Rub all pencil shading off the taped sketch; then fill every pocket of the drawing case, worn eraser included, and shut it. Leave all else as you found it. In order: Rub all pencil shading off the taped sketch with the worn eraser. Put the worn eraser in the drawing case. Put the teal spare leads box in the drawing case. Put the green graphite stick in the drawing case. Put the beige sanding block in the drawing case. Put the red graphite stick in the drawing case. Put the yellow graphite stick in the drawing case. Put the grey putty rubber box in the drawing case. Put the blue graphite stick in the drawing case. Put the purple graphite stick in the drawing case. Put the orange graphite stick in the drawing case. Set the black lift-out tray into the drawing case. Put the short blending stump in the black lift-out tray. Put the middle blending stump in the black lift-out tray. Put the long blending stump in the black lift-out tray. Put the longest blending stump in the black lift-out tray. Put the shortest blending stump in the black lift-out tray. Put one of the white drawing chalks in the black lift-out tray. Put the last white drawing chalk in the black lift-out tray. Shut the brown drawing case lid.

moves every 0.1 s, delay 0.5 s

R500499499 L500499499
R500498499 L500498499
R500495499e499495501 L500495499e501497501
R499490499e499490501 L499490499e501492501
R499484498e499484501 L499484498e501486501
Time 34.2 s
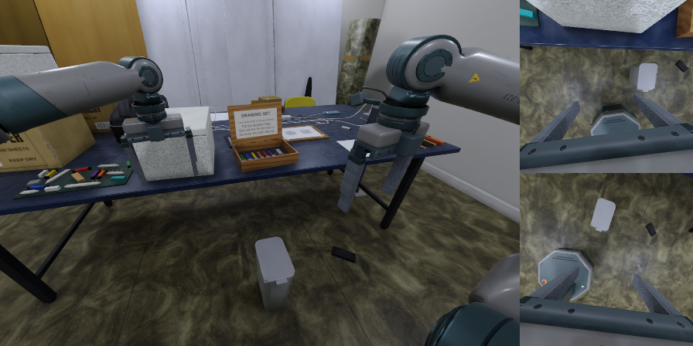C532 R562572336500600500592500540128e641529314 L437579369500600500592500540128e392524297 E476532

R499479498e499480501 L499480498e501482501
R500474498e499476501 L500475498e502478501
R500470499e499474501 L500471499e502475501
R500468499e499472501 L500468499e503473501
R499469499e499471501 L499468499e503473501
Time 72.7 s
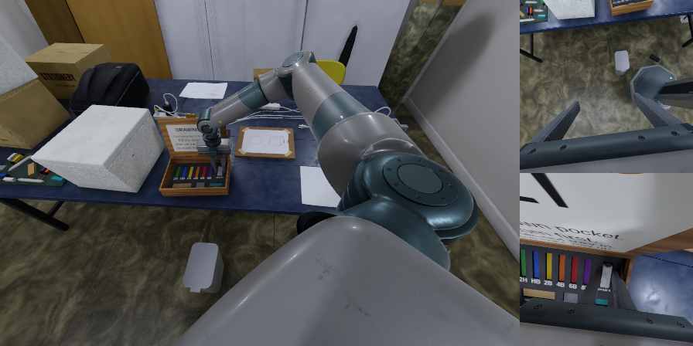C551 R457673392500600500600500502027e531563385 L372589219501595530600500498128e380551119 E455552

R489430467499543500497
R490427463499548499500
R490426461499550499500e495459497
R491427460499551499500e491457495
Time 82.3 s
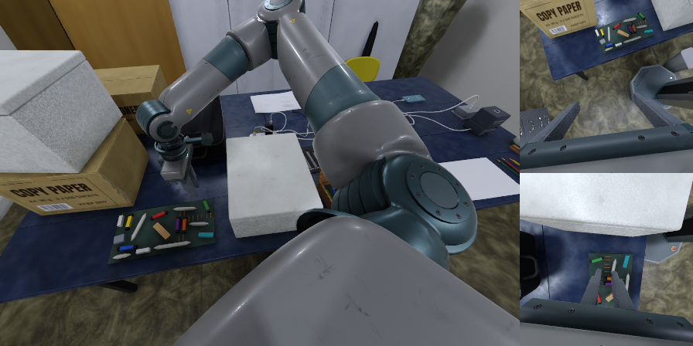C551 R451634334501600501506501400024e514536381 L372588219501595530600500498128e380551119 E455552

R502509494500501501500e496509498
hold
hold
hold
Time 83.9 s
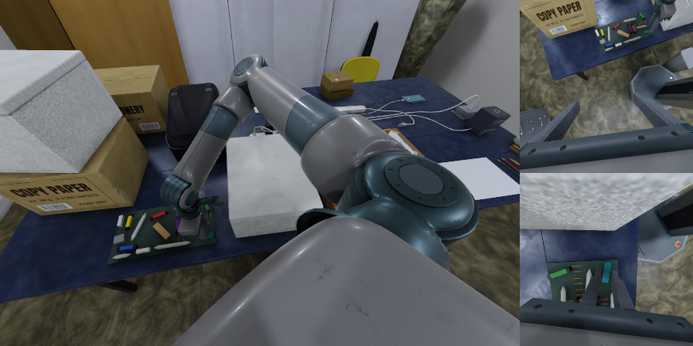C551 R454668316500600500500500400024e499563377 L372588220501595530600500498128e380551119 E455552

R501500500500500500488
hold
hold
hold
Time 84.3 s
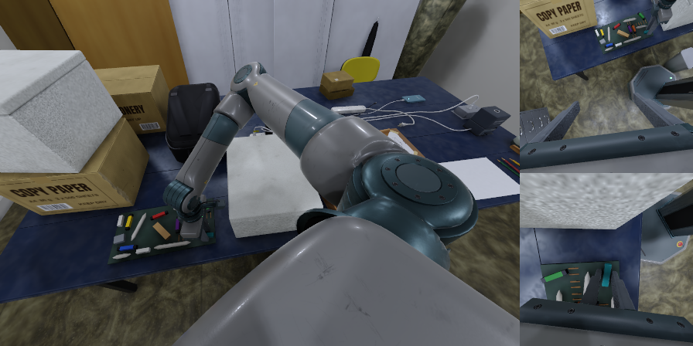C551 R454673316500600500500500400024e499567376 L372588219501595530600500498128e380551119 E455552

hold
hold
R501491500e499491501
R501481500e500482503
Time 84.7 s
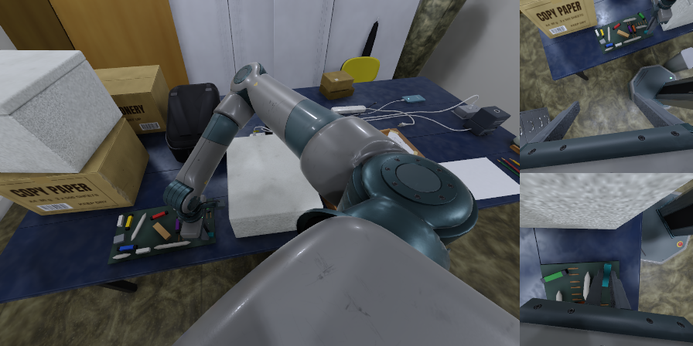C551 R454673316500600500500500400015e499567376 L372588219501595530600500498128e380551119 E455552

R500463502e502471504
R500449506e507461506
R500435513e517450509 Le499500500
R502428520e524444509
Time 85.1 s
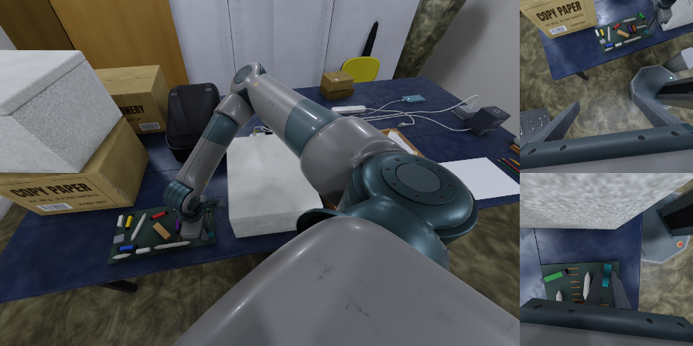C551 R454673316500600500500500400015e499567376 L372588220501595530600500498128e380551119 E455552

R507426527e537443511
R512427532499499500500e546447509
R519431537499498500500e554453507
R527436541500497499500
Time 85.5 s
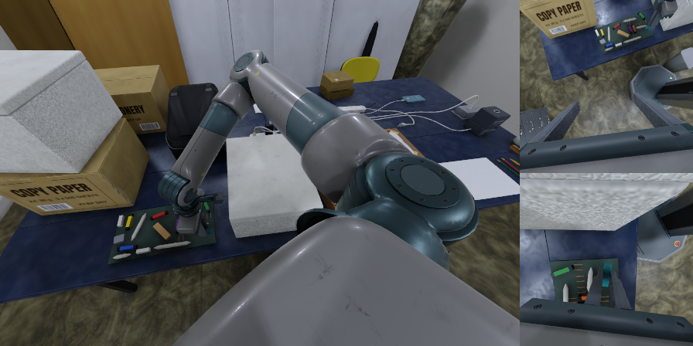C551 R453662317500600500500500400015e500558377 L372588219501595530600500498128e380551119 E455552

R537443543500496499500
R546451543500496499500
R555460542500496500500e585490499
R562469540501496500500e587498494
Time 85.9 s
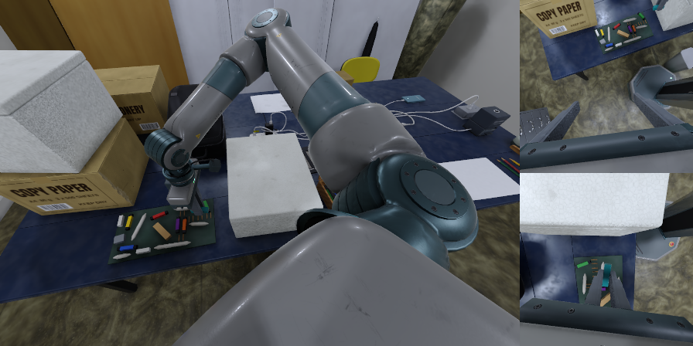C551 R455636326500600500500500400015e512538381 L372588220501595530600500498128e380551119 E455552

R569478537501495499500e590508490
R573486533500495499500e590519484
R576494530500496499500e590528478 L501499500
R578500526500496499500e587537472
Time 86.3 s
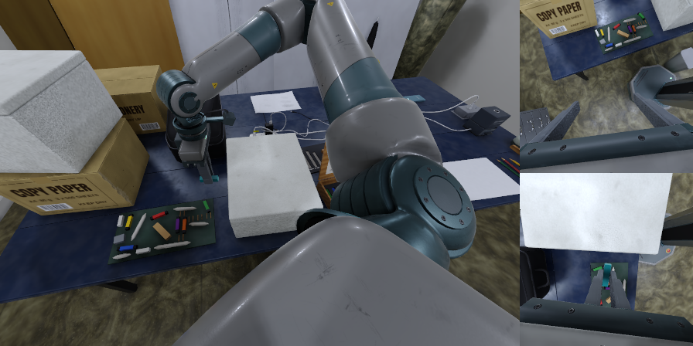C551 R466615340500600499505499400015e538527383 L372588219501595530600500498128e380551119 E455552

R579506522501496499500e584543465
R580510518501496499500e580547457
R580515515501496499500
R580518511500496498500
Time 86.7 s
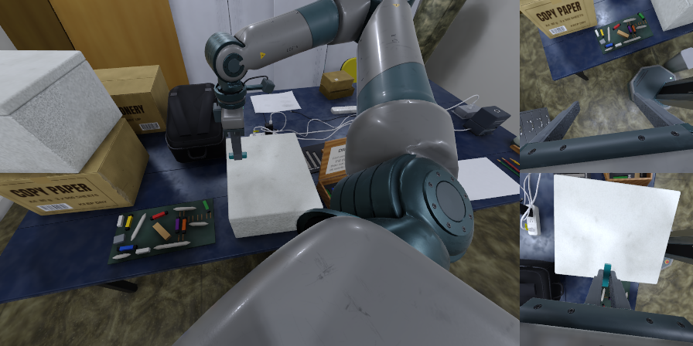C551 R489606354499600499510500401015e570529379 L371588219501595530600500498128e380551119 E455552

R579521509501496498500
R579524506501496498500
R578527503501497499500
R578528501500497498500
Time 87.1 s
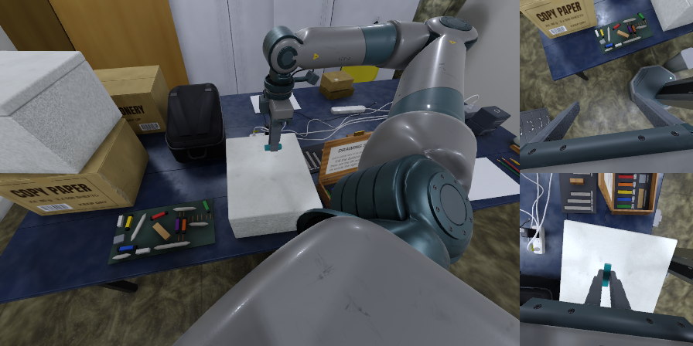C551 R516607362498600499515500401015e602543367 L371588220501595530600500498128e379551119 E455552

R578530499500497498500
R577532497501497498500
R576534494501497499500
R575535492e521507426
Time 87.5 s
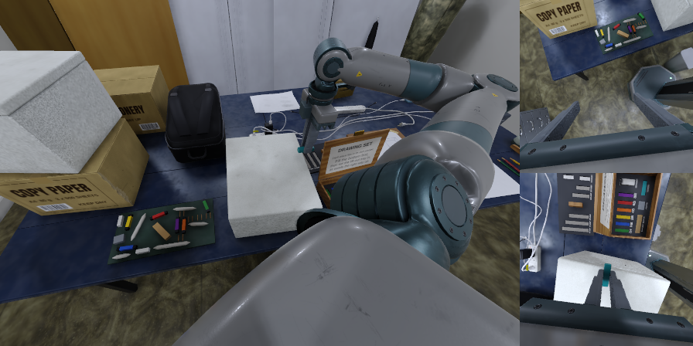C551 R543614365499600499521500402015e625563345 L371588220501595530600500498128e379551119 E455552

R574537489e519484433
R572539488e516476440
R571540485e510484445
R568542484e505495450
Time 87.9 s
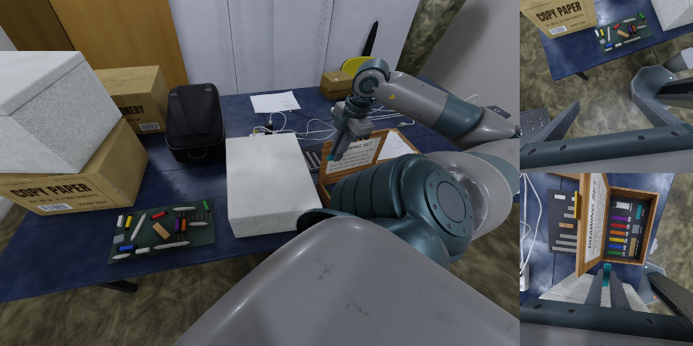C551 R570624365499600499525499403015e638575318 L371588220501595530600500498128e379551120 E455552

R562543482e504487460
R554543481e505471474
R541537484e505467487
R527529489e503475497
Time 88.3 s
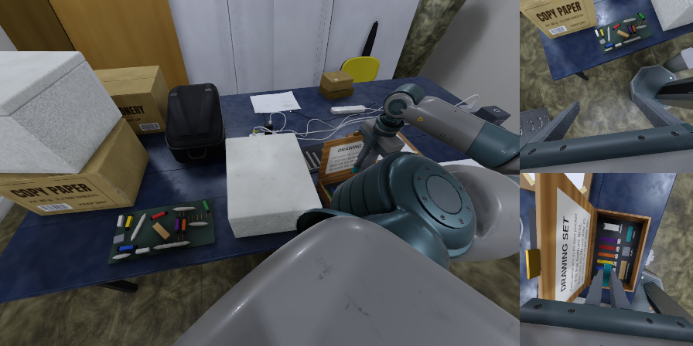C551 R596638362499600499527499404015e645574293 L371588220501595530600500498128e378551120 E455552

R514517494e501487502
Re501492501
hold
hold
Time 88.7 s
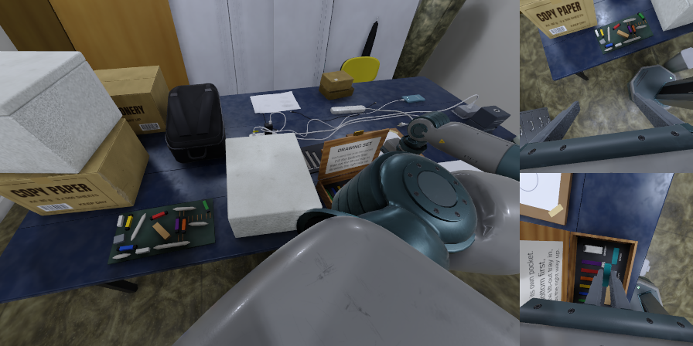C551 R618653356499600499527500404015e647569278 L371588220501595530600500498128e378551120 E455552

hold
R500500500
hold
hold
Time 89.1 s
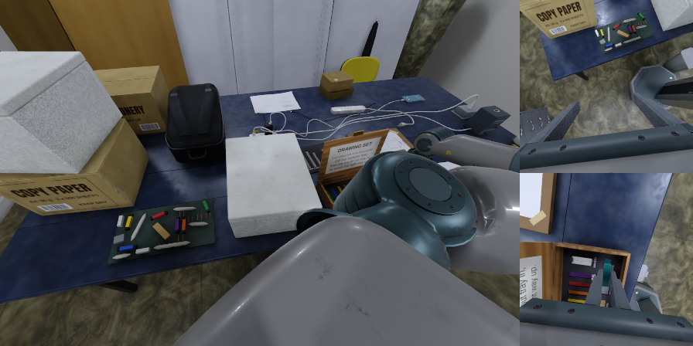C551 R625661353500600500527500404015e648562277 L371588220501595530600500498128e378551120 E455552

hold
hold
hold
R499500500
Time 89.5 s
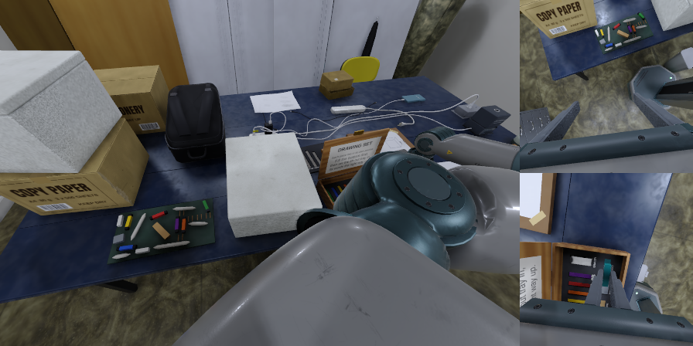C551 R625660353500600500526500404015e648561278 L371588220501595530600500498128e378551120 E455552

hold
hold
hold
hold
